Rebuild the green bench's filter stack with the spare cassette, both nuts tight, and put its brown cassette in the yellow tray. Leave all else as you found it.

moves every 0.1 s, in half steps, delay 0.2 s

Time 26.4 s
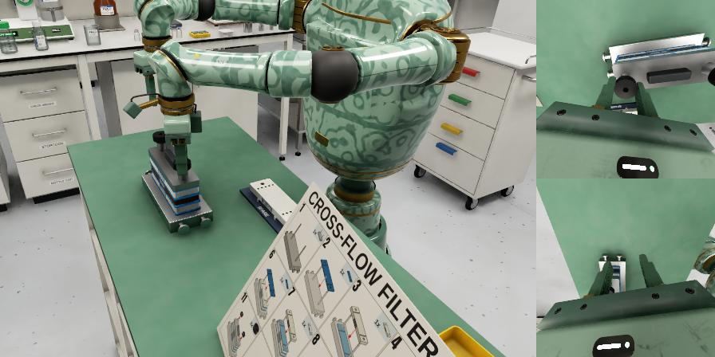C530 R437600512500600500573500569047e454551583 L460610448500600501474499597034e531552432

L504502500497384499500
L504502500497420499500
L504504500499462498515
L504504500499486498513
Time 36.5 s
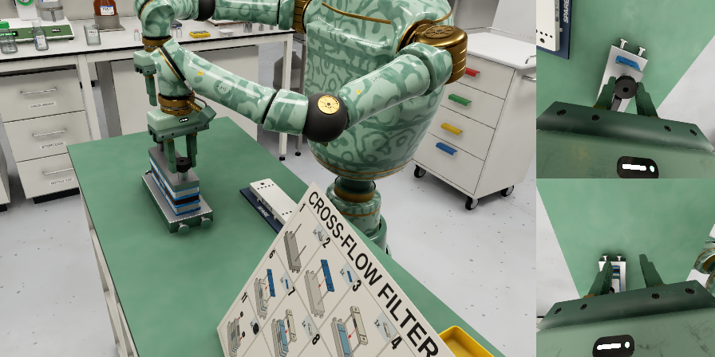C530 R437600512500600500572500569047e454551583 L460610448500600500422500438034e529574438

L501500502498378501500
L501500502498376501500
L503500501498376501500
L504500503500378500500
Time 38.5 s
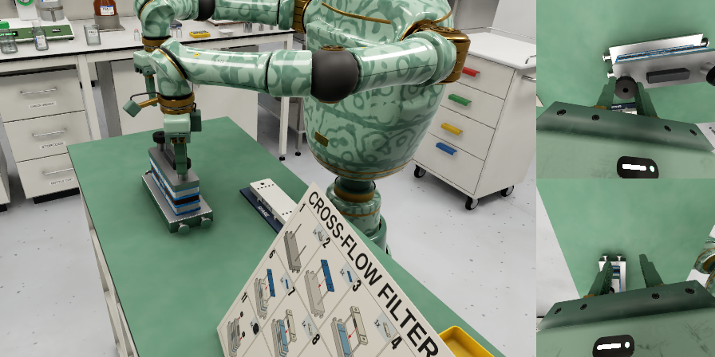C530 R437600512500600500572500569047e454551583 L460609448500600501474499597033e531551432

L506504504497384499500
L506504504499418498500
L506504504499460498514
L506504504499486498500
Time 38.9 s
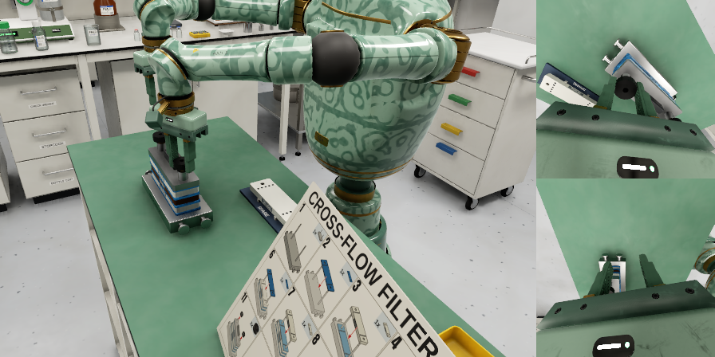C530 R437600512500600500572500569047e454551583 L460609448499600500410499543033e530545433

hold
hold
L500498500500510500500
L500498500500550500500
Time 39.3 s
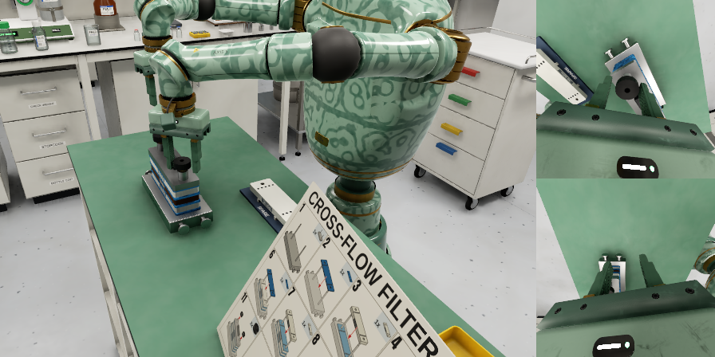C530 R438600512500600500572500569047e454551583 L460610449500600500403500525047e530544433

L502498499500596500500
L502498499500622500500
L500498500502626499500
L500500500502624499500
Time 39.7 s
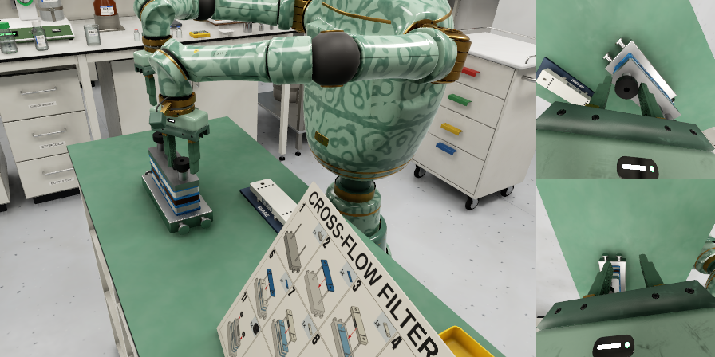C530 R437600512500600500572500569047e454551583 L460610449500600500417500555047e530547433

L501500502500624500500
L501500502500622500500e500518500
L501498502500626500500
L500498500500626500500
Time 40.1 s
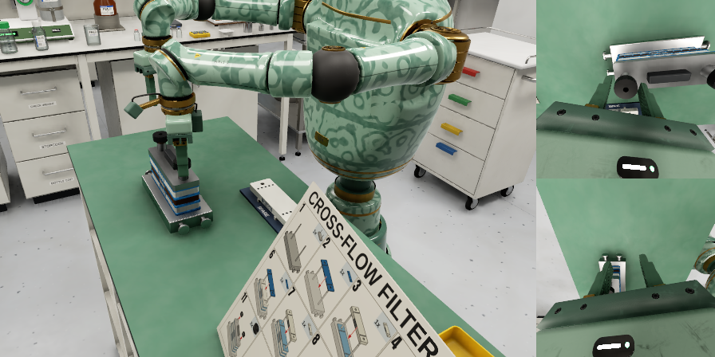C530 R437600512500600500572500569047e454551583 L460610448500600500492500600047e531553431

L500500500500624500500
L500498500500624500500
L500498500499624498500
L501500502499624498500
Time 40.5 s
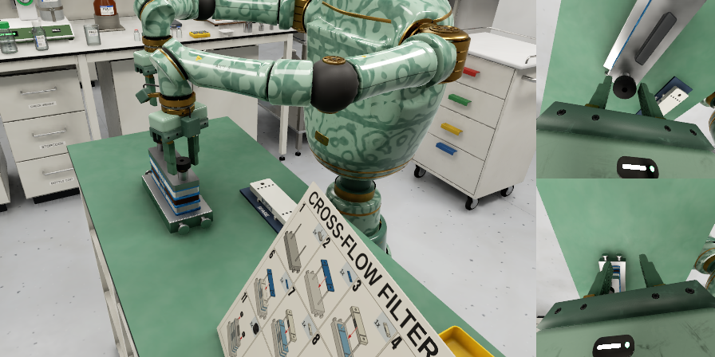C530 R437600512500600500572500569047e454551583 L460610448500600500573500568047e531557432

L501500502500626500500
L500500500500624500500
L500498500500622500500
L500498500500622500500
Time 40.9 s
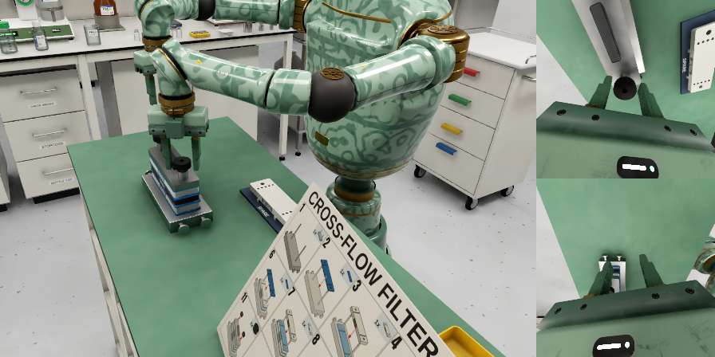C530 R437600512500600500572500569047e454551583 L460610449500600500599500485047e530562433

L500498500500624500500
L501498502500624500500
L501500502500626500500
L502500499500624500500
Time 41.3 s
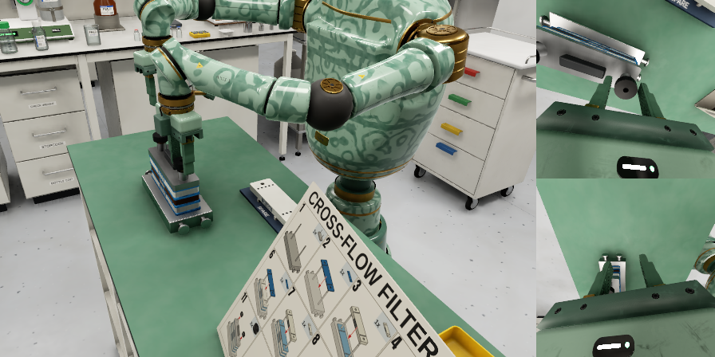C530 R437600512500600500572500569047e454551583 L460609448500600500551500414047e530567434

L502498499499624498500
L500498500499624498500
L501498502500616500500
L500500500500576500500
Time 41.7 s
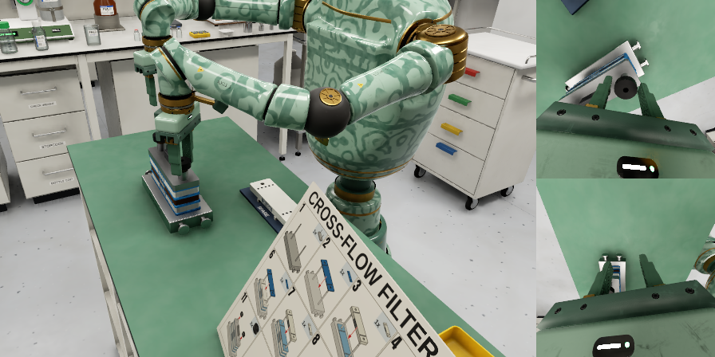C530 R437600512500600500572500569047e454551583 L460610448500600500465500406047e530571436

hold
L500498500500504500500
hold
L503498501500500500477
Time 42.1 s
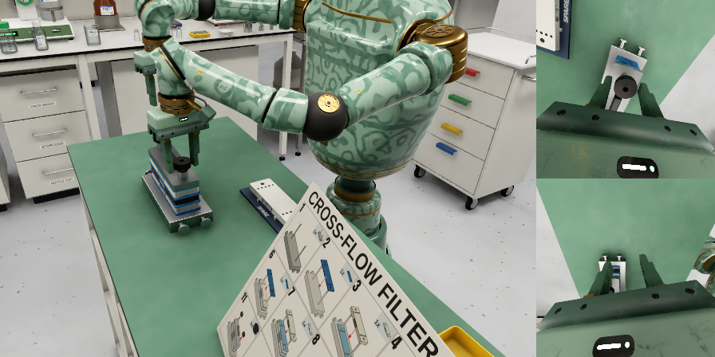C530 R437600512500600500572500569047e454551583 L460610448500600500420500439047e529574438

hold
hold
L501500502
L501500502500492500500
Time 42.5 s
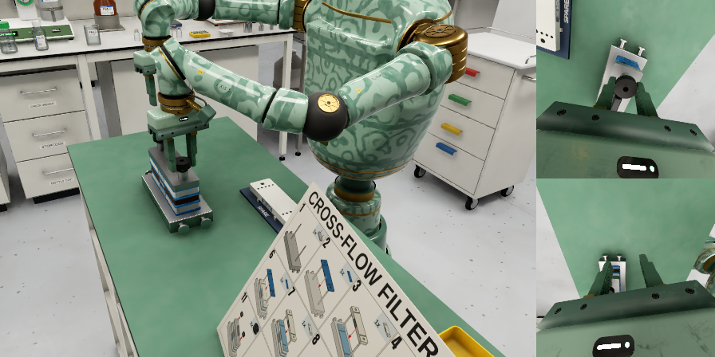C530 R437600512500600500572500569047e454551583 L460609448500600500420500440034e529574438

L501500502500450500500
L501500502500406500500
L503500501501382502500
L503500501499378503500
L503500501500376500500
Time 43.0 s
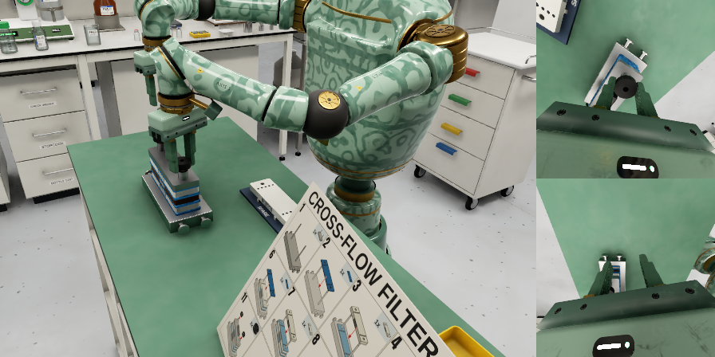C530 R438600512500600500572500569047e454551583 L460609448500600500445500416034e529572437

L504500503500378500500
L504502503500376500500
L504502503500378500500
L504502503500378500500
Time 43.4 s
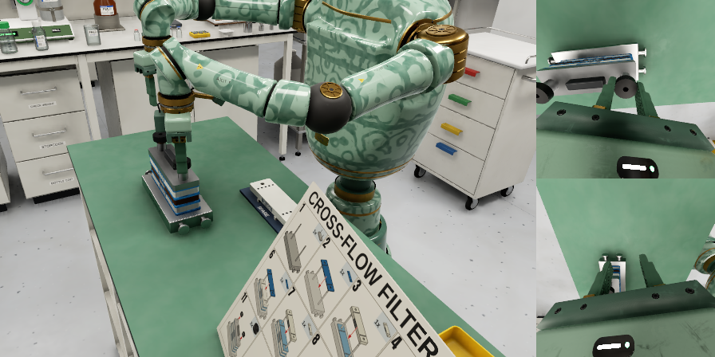C530 R437600512500600500572500569047e454551583 L460609448500600500530500405034e530568434

L504502503500378500500
L504502503500378500500
L504502503500376500500
L504502503500376500500
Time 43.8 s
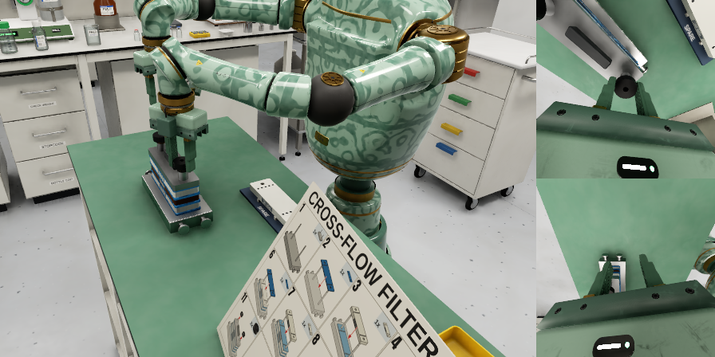C530 R437600512500600500572500569047e454551583 L460609448500600500592500462034e530563433

L504502503500376500500
L504504503498376501500
L504504503498378501500
L504504503498378501500
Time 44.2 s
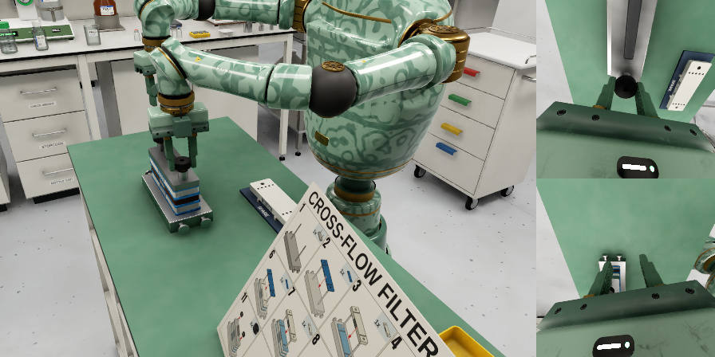C530 R437600512500600500572500569047e454551583 L460609448500600500587500548034e531558432

L504504503500378500500
L504504503500378500500
L504504503500378500500
L504504503498376501500e497470504
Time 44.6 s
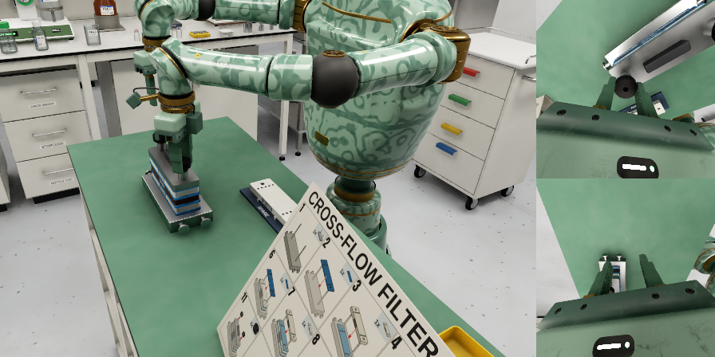C530 R437600512500600500572500569047e454551583 L460609448500600500518500598034e531554432

L504504503497378499500
L505504502499378498500
L505504502500384500500
L505504502500418500500
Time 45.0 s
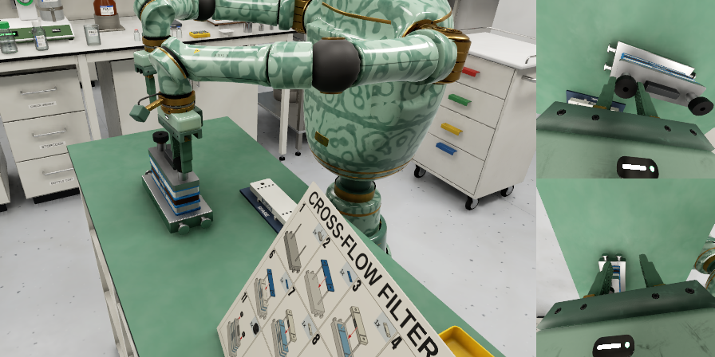C530 R438600512500600500573500569047e454551583 L460609448499600500435500576034e530548433

L505506502499460498515
L505506502499486498514
L504504500
hold
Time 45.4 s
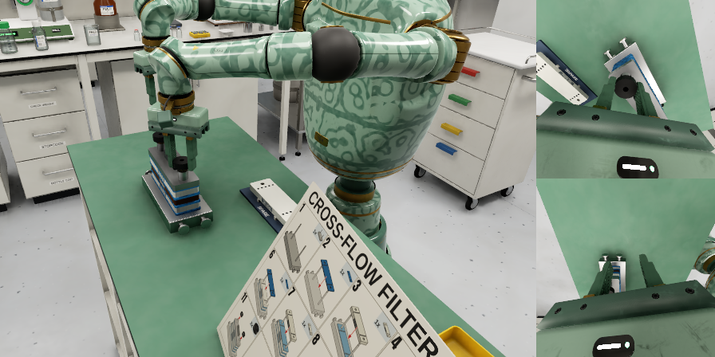C530 R437600512500600500573500569047e454551583 L460609449500600500404500526039e530544433

L500498500500510500500
L501498502500552500500
L501498502502596499500
L500498500502620499500
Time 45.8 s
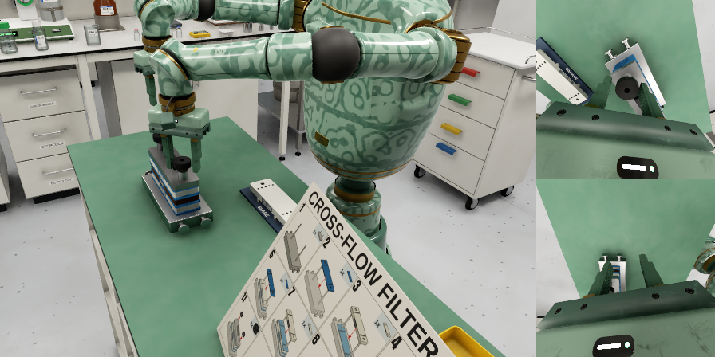C530 R437600512500600500572500569047e454551583 L460609448500600500404500527047e530545433

L500500500502622499500e502524495
L500500500500622500500
L501498502500626500500
L501498502502626499500
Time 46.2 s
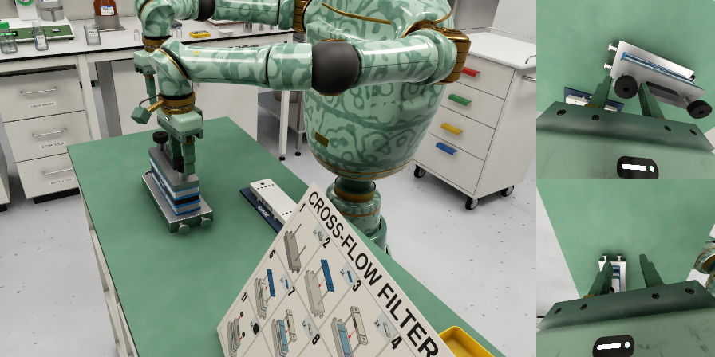C530 R437600512500600500572500569047e454551583 L460609448500600500449500586047e530549432

L501500502502624499500
L500500500500624500500
L500498500500626500500
L500498500500624500500e499518503
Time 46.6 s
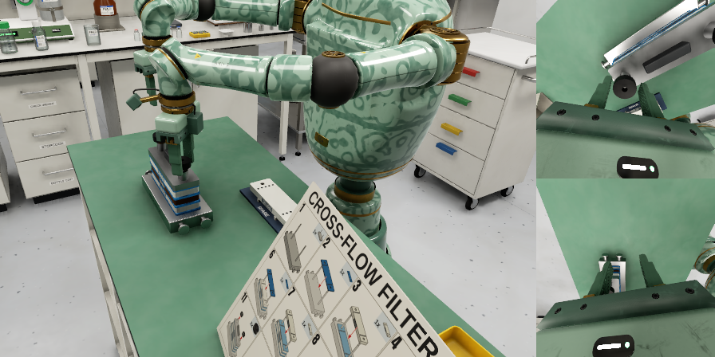C530 R437599512500600500572500569047e453551583 L460609449500600500536500593047e531555432

L501500502500624500500
L501498502500624500500
L501500502500626500500
L500498500500626500500
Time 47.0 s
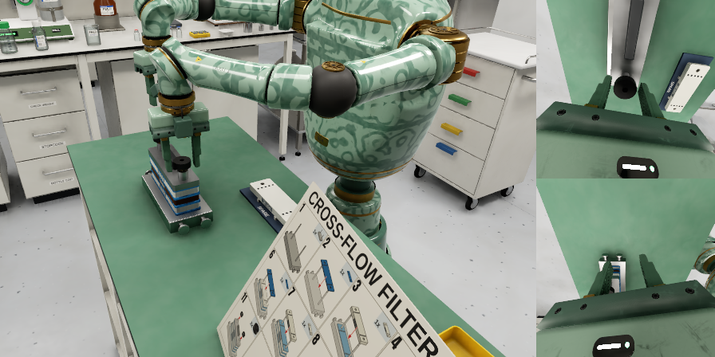C530 R437599512500600500572500569047e454551583 L460609448500600500595500531047e531560432

L500500500500624500500
L500500500499624498500
L500498500499626498500
L500498500500624500500
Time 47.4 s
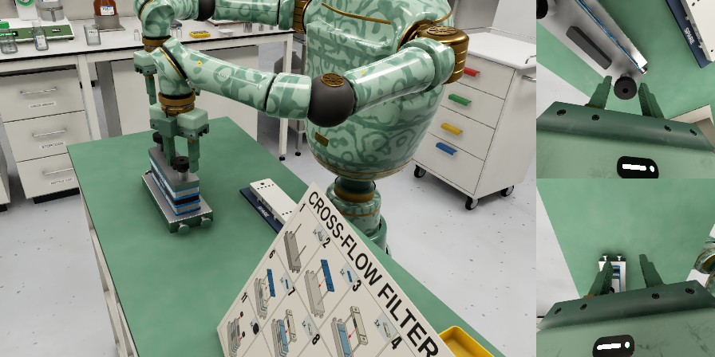C530 R437600512500600500572500569047e454551583 L460609449500600500583500445047e530565433

L501500502500622500500
L502498499500624500500
L502498499500626500500
L500498500500624500500
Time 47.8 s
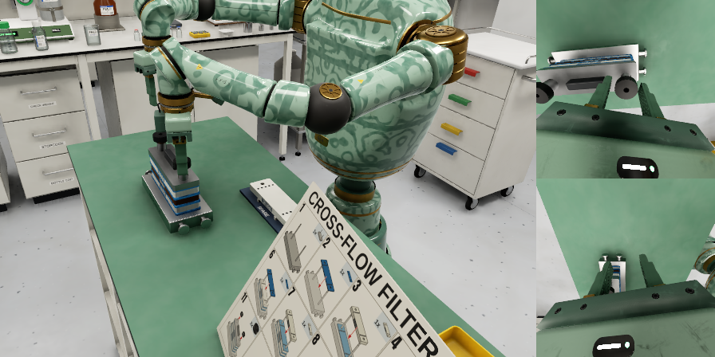C530 R437600512500600500572500569047e454551583 L460609449500600500509500400047e530569435

L501500502500616500500
L501500502500574500500
L502500499500530500500
hold
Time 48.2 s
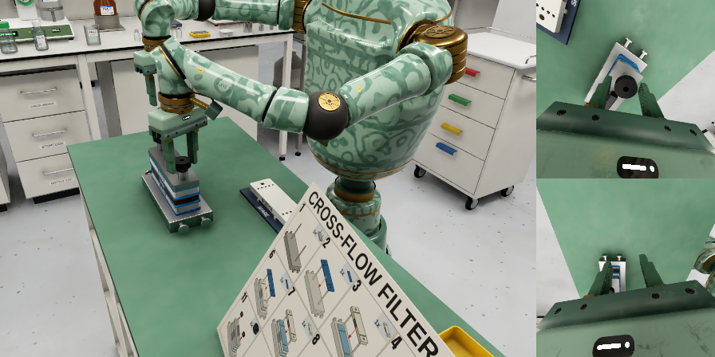C530 R437600512500600500572500569047e454551583 L460609449500600500429500429047e529573437

hold
L501498502500498500477
L501498502500490500500
L501498502500452500500
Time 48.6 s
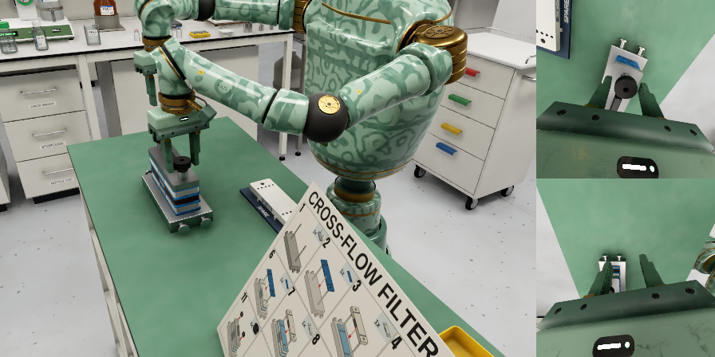C530 R437600512500600500572500569047e454551583 L460609448500600500420500440047e529574437

L501500502498410501500
L501500502500386500500
L501500502500382500500
L503500501498380501500
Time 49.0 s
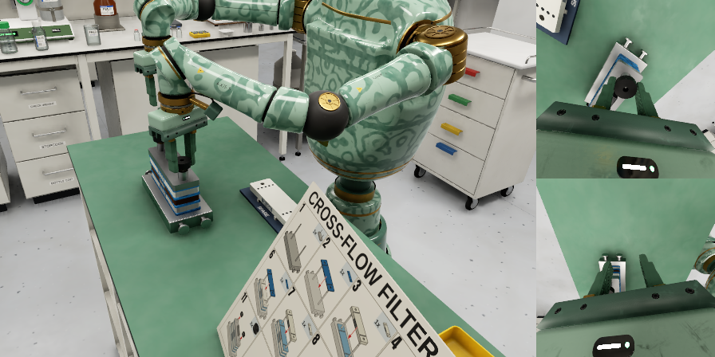C530 R438600512500600500572500569047e454551583 L460609448500600500444500417034e529572436

L503500501498380501500
L504500503500380500500
L504500503498380501500
L502500504498382501500
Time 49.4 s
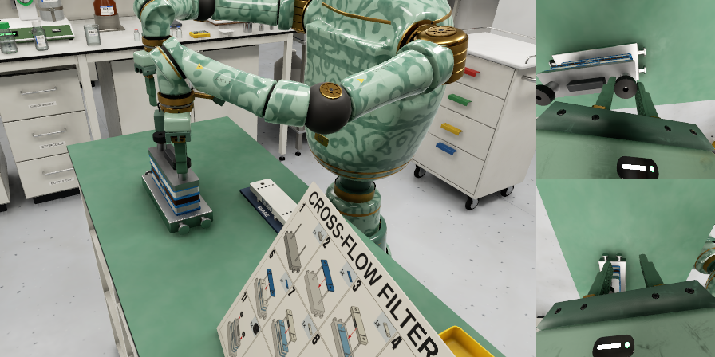C530 R437600512500600500572500569047e454551583 L460609448500600500526500404034e530568434

L502500504500382500500
L504500503500380500500
L504500503500382500500
L504500503500380500500
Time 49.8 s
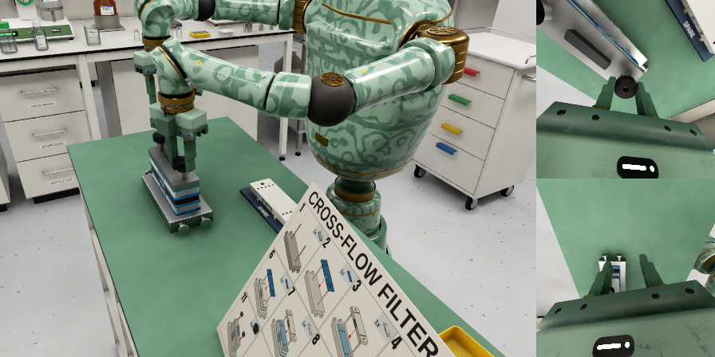C530 R438600512500600500572500569047e454551583 L460609448500600500591500457034e530563433

L504500503500380500500
L504500503498382501500
L504500503498382501500
L504500503498382501500
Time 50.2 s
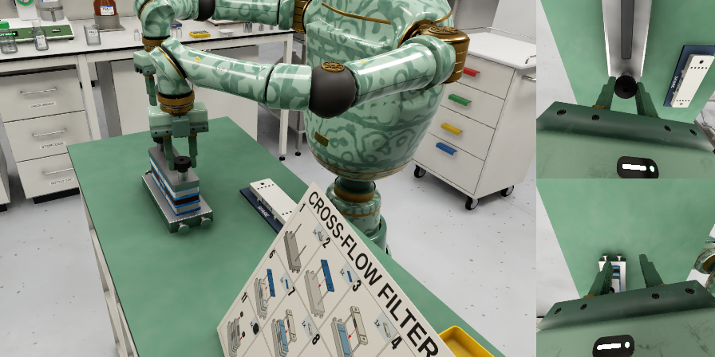C530 R437600512500600500572500569047e454551583 L460609448500600500591500541034e530559432

L504500503498380501500
L504500503498380501500
L504500503498380501500
L504500503498382501500
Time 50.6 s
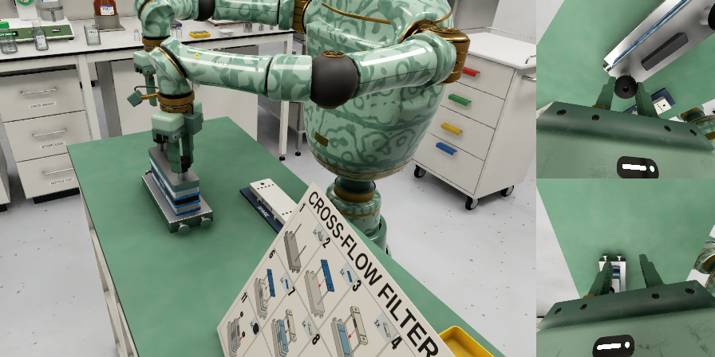C530 R437600512500600500573500569047e454551583 L460609448500600500529499596034e531554432

L504500503497382499500
L504500503497380499500
L504500500497380499500e497470508
L504500500498380501500
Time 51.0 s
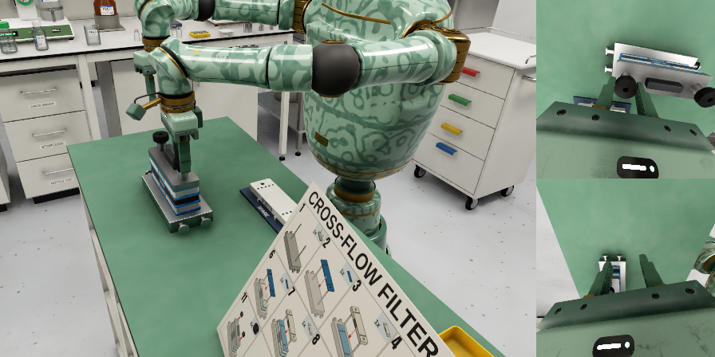C530 R437600512500600500572500569047e454551583 L460608448500600501447499585034e531549432

L504502500498386501500
L505502502500420500500
L505500502499462498500
L505498502499488498500
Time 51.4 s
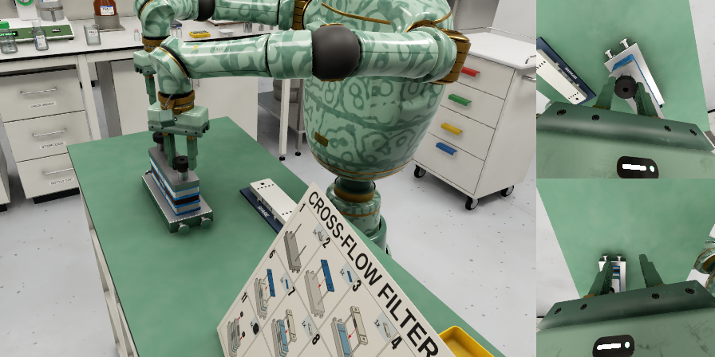C530 R437600512500600500573500569047e454551583 L460608448499600500401499516034e530543434

L504494500
hold
hold
hold
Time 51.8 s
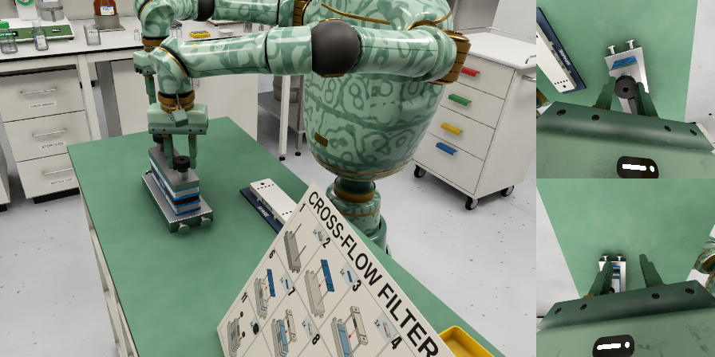C530 R437600512500600500572500569047e453551583 L460608448499600500400499498034e530542434

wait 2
R506500475500524500500 L507478497499508498500
R510502447500550500500 L512462488499522498500
R516504417500572500500 L521466466502552499500
R516506404500584500500 L529486449502580499500
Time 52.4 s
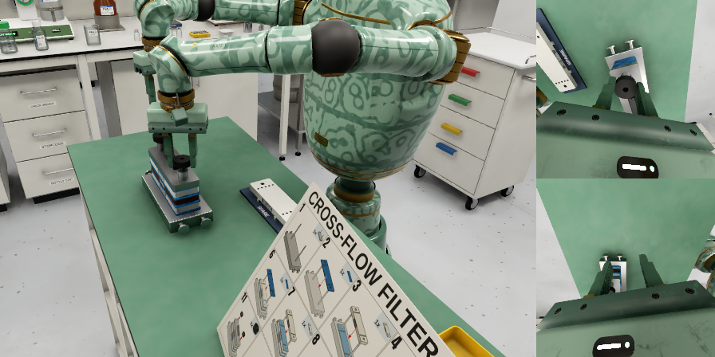C530 R437600511500600500576500564047e454552581 L460607448500600500400500499034e530541434

R515510400502590499500 L533498438502594499500e534516455
R515508409500584500500 L533500438502598499500
R513506430500566500500 L530502442502598499500
R510502451498546501500 L530508446499598498500
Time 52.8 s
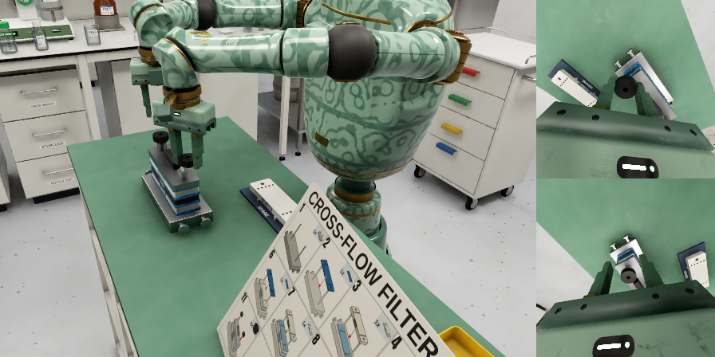C530 R440601492500600501599500513047e457554562 L465603439500600500412500547034e536542427

R505500473498524501500 L526518452499598498500
R500500491 L521526461500598500500
L515538471500598500500
R501500502500500500500 L512548479500598500500
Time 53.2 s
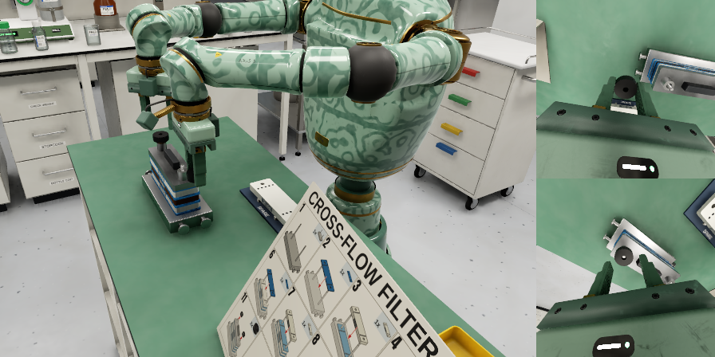C530 R442602481500600500597500477047e461556550 L471605427500600500463500593034e543548419

L509558487502598499500
L508564489500598500500
L506564493500594500500
L504560494500586500500
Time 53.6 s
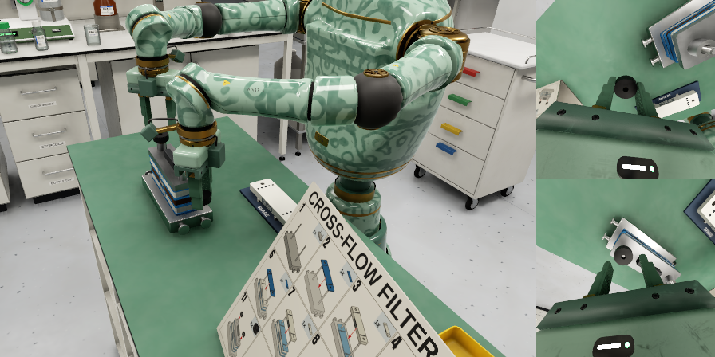C530 R442602481500600500597500477047e461556550 L474614422500600501533499595034e546558417

L503546496500568500500
L504532498501548502500
L502516499501526502500
hold
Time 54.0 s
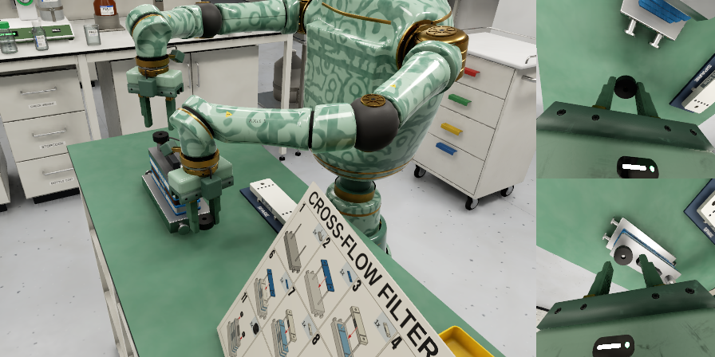C530 R442602481500600500597500477047e461556550 L475627421501600500580499559034e547568417

hold
hold
R499510503 L501522502e499504503
R499522503 L501546502
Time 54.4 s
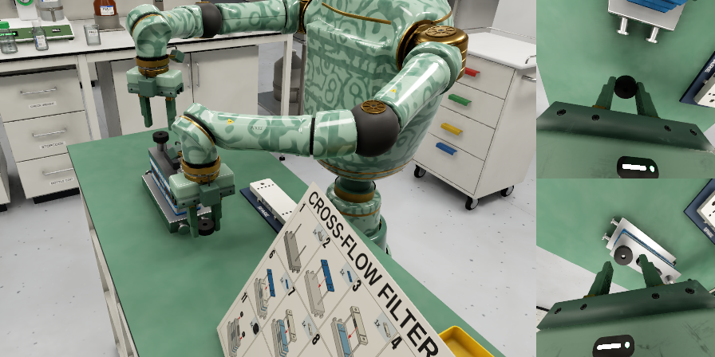C530 R442602481500600500597500477047e461556550 L475629421500600500587500550034e547570418

R499530503 L503554501
R499530503 L500544500
R499528503 L500532500
R499524503 L501524502
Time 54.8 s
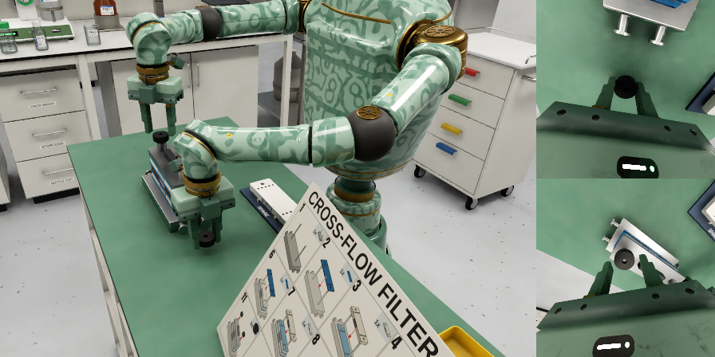C530 R442607481500600500597500477047e461558551 L475638420500600500587499550034e547573419

R499514503
R501506502498500501477 L501504502498500501519
hold
L502500499500500500500
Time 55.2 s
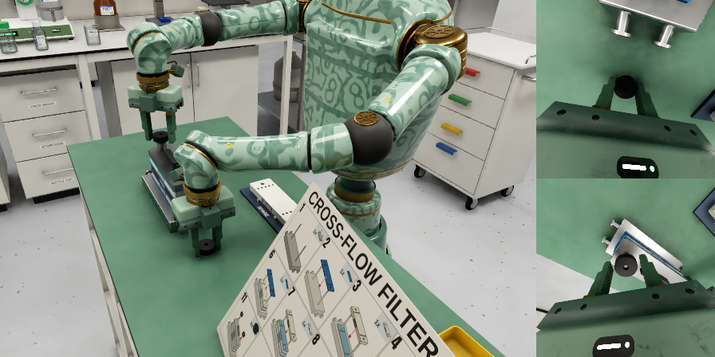C530 R441611481500600500597500477047e461561551 L475642421500600500587500550034e546576420

hold
hold
L501498502
hold
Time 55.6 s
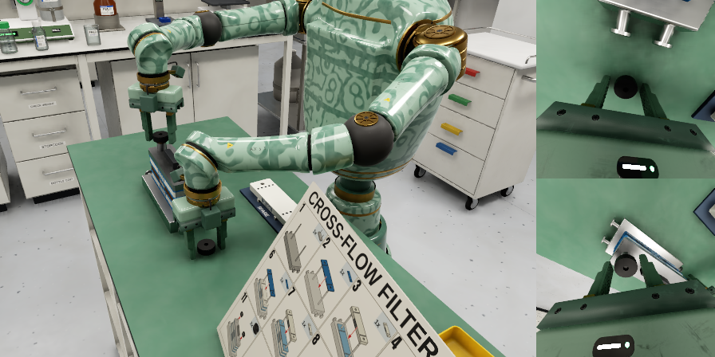C530 R442612481500600500597500477036e461561552 L475642420500600500587500550053e547576420

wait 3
R500498500501492502500
R500498500501452502500
R500498500501406502500 L500494500
R500498500499380503500 L500470500
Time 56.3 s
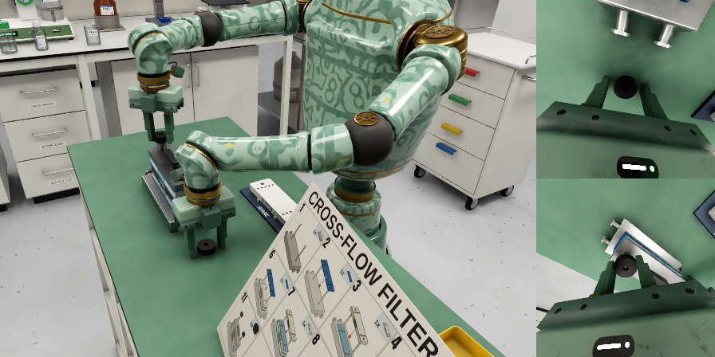C530 R442612481500600500598500482035e461561551 L475642421500600500587500550053e547576420

R500498500498376501500 L500442500
R500498500498374501500 L500412500
R500498500498376501500 L502396499
R500498500496376502500 L500386500
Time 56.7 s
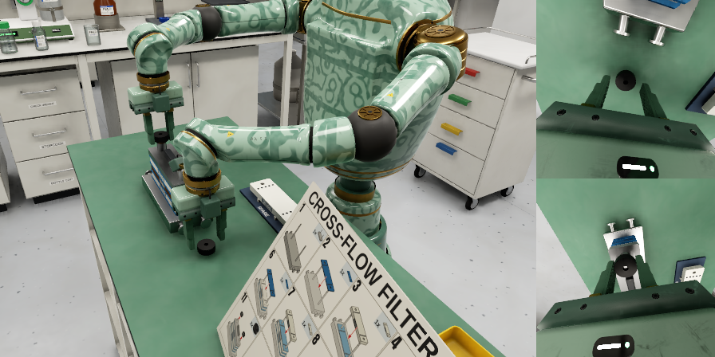C530 R442611481500600500580500560035e461558551 L475634421500600500587500550053e547573419

R500498500496376502500 L503388505
R500498500496374502500 L508398523
R500498500496376502500 L516416539499500498500
R500498500496376502500e498494505 L519440544
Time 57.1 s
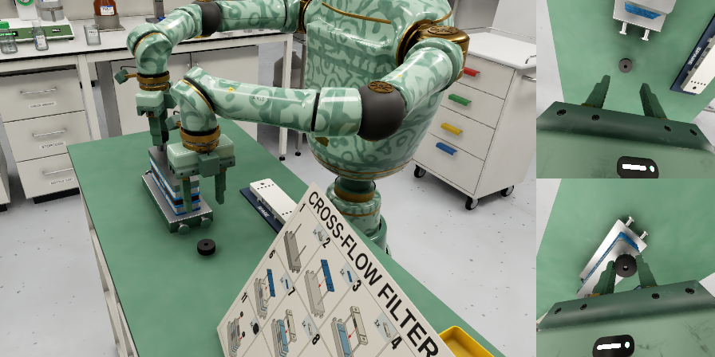C530 R442611481500600501503499600035e461554551 L475611421499600500587501550053e548562416

R500498500496376502500 L514462535
R502498499496376500500 L508482521
R502498499497376499500
R502498499497378499500 L502498504
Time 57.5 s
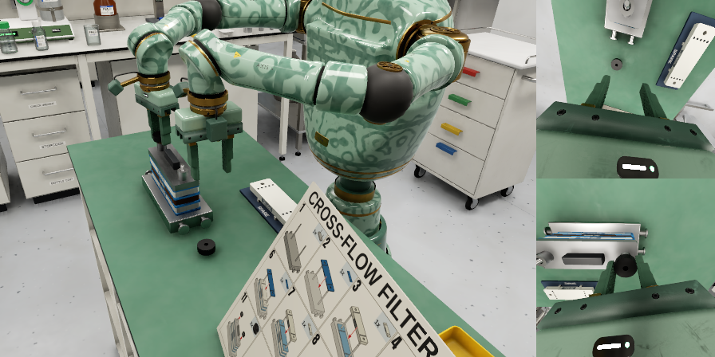C530 R441611481499600501423499564035e461552551 L478600429500600499587501550053e549554415

R503498501497376499500
R503500501497376499500
R503500501497378499500
R503500501499374498500
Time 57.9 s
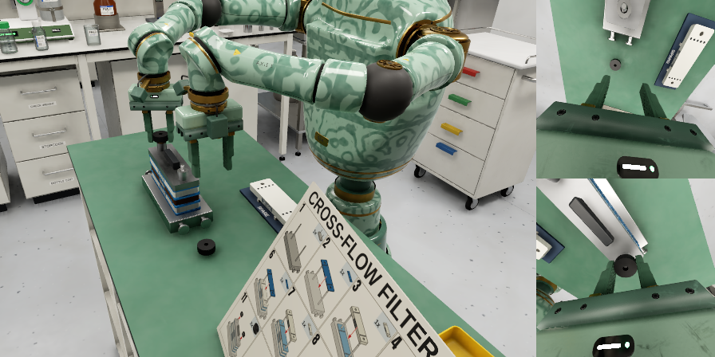C530 R441611481499600500402499482035e461549551 L478600430500600500587500550053e549553415

R503500501500376500500
R503500501498376501500
R503500501498376501500
R503500501498376501500
